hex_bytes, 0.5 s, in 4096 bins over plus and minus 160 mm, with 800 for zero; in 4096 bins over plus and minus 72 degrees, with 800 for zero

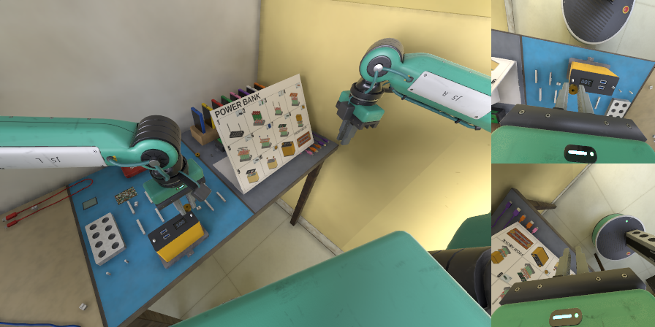R 285 347 426, 0 100 0, 20 0 -98, 11. L -147 414 242, 0 100 0, -75 0 -66, 18. Base. Camera 559, 0 73 68, 100 0 0

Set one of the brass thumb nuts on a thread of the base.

800800800800800800E5B8057F48AB800800800FFC800800800
